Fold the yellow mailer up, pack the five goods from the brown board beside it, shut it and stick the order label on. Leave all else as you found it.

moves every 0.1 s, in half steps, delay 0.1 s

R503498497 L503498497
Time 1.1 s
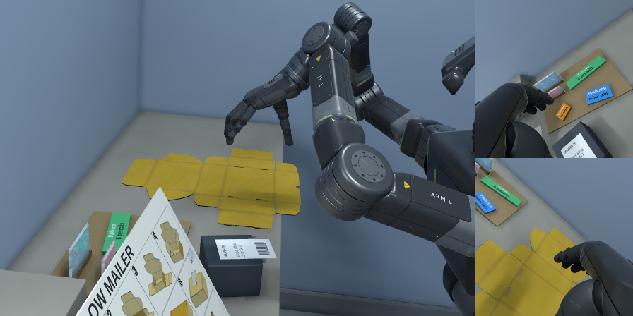C521 R550596610500600500400500499096t515488623i521606624m504606625r487607622l472604602e601606654 L522597529500600500600500501096t515512623i521394624m504394625r487393622l472396602e556588461

R504490498 L504490498
R507476498e506482499 L507474498e503494513
R507456498500500503500e511462499 L507456498500500503500e507480516
R507442498e507452495 L507442498e513466516
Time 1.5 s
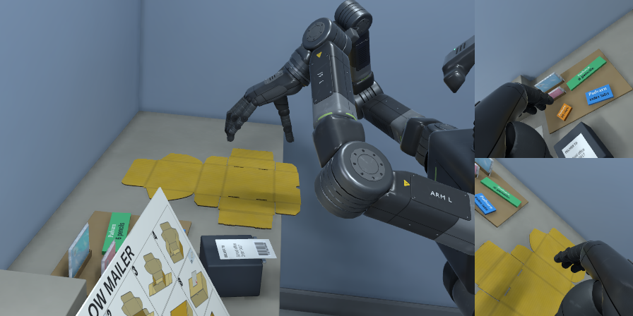C521 R550593610500600500400500499096t515488623i521606624m504606625r487607622l472604602e600605654 L522593529500600500600500501096t515512623i521394624m504394625r487393622l472396602e556587462

R505438497e499450492 L505440497e514458514
R501444496e499452492 L501446498e514460514
R498454499e504456495 L497454497e513464513
R497458497e504460495 L498458499e511466512
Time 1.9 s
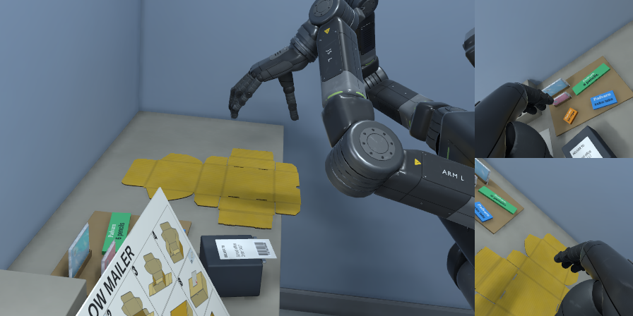C521 R551582610499600500400499499096t515488623i521606624m504606625r487607622l472604602e601594652 L523582529499600500600501501096t515512623i521394624m504394625r487393622l472396602e559580464

R498460499e507462498 L500462497e511466509
R500472497501500498500e512468502 L500474497501500498500e507476503
R500488497e509484502 L500492497e503490503
hold
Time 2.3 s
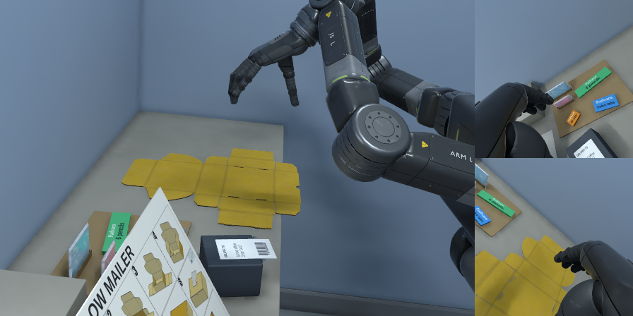C521 R550575610500600500400500499096t515488623i521606624m504606625r487607622l472604602e602587652 L522576529500600500600500501096t515512623i521394624m504394625r487393622l472396602e561573466

R500498497
hold
hold
R476528488504492498500e511502506 L498518477494508498500e501500473
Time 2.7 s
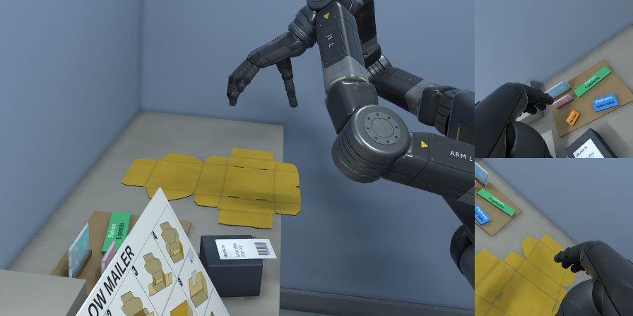C521 R550576610500600500400500499096t515488623i521606624m504606625r487607622l472604602e602586652 L522577529500600500600500501096t515512623i521394624m504394625r487393622l472396602e561574466

R447564480509482495500e512504507 L491540457491518495500e504504441
R429586476511478493500e502512501 L484556443488522493500e507502428
R428584475511478493500 L484554443491522492500e511496429
R428586475512476494500 L486554447491522492500e514490434
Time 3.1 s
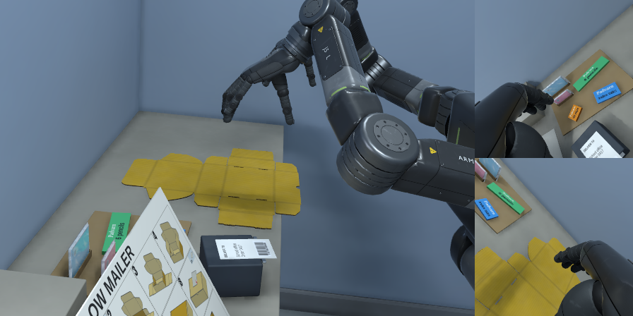C521 R539588607504600506401504488096t515488623i521606624m504606625r487607622l472604602e603587652 L519585521503600493599496490096t515512623i521394624m504394625r487393622l472396602e561574456

R431586477512476494500 L489554447491522492500e512502443
R431586477512478494500 L489554447488522493500
R429586476511478493500 L487556446488522493500
R429586476512478494500 L486556447488522493500
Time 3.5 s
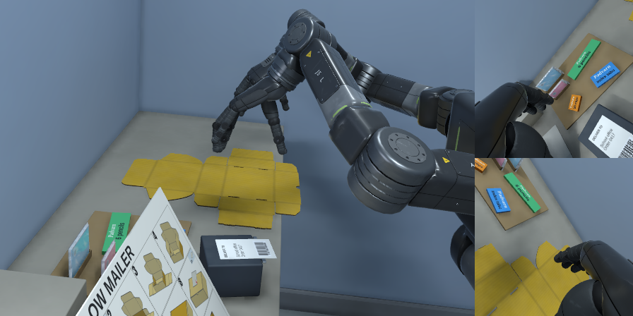C521 R525606603507599515404511473096t515488623i521606624m504606625r487607622l472604602e596592648 L516597510507599485596489475096t515512623i521394624m504394625r487393622l472396602e564575444

R429586476512476494500 L486556447489522494500
R429586476512476494500 L489556447489522494500
R430586475512478494500 L489554447489522494500
R432586476511478496500 L487556446488522493500
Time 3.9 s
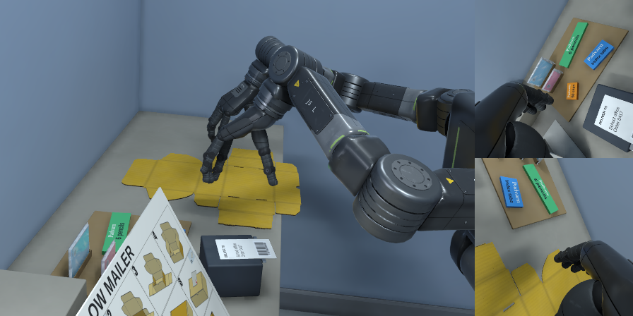C521 R510623599509597524411519459096t515488623i521606624m504606625r487607622l472604602e587599641 L513608500508597476591482462096t515512623i521394624m504394625r487393622l472396602e565582436

R435580478511478496500 L487552449489520491500
R459552484507486498500 L494532467494512495500
R483520492
L504498498
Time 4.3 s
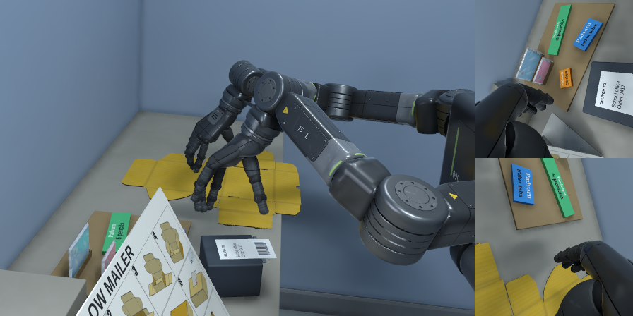C521 R499637596509595531417524450096t515488623i521606624m504606625r487607622l472604602e579604632 L511617491510595469585476453096t515512623i521394624m504394625r487393622l472396602e567587431

hold
hold
hold
hold
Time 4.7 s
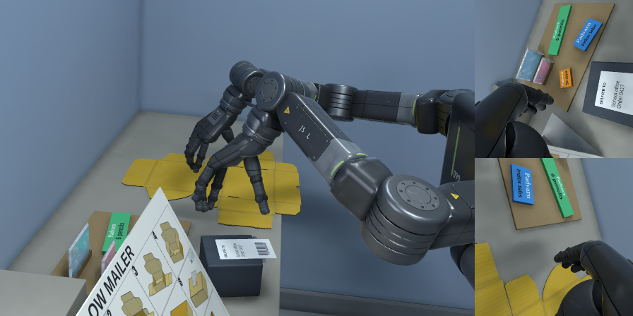C521 R499637596508595531417524450096t515488623i521606624m504606625r487607622l472604602e579604632 L511617491509595469585476453096t515512623i521394624m504394625r487393622l472396602e567587431

R503494497 L503496497
R503494497
hold
hold
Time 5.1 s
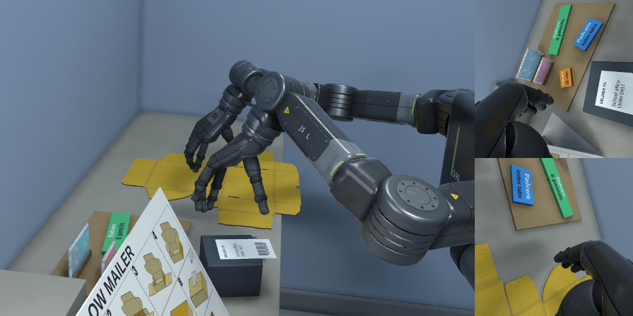C521 R499637596508595531417524450096t515488623i521606624m504606625r487607622l472604602e579604632 L511617491509595469585476453096t515512623i521394624m504394625r487393622l472396602e567587431

L501498498
hold
B500498500
B499491499
B498482498
B498472496
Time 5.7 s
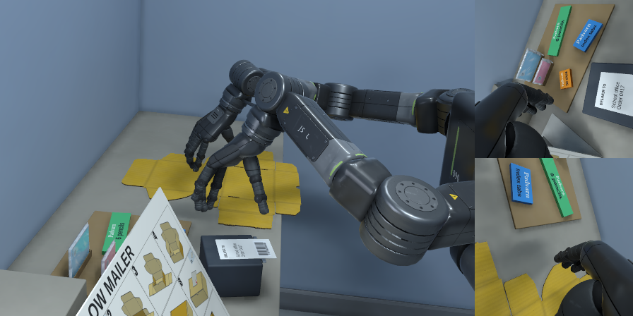C521 R499636597508595531417524450096t515488623i521606624m504606625r487607622l472604602e579604634 L511617492509595470585476453096t515512623i521394624m504394625r487393622l472396602e567587432

B497464495
B496456494
B495448493
B495443493
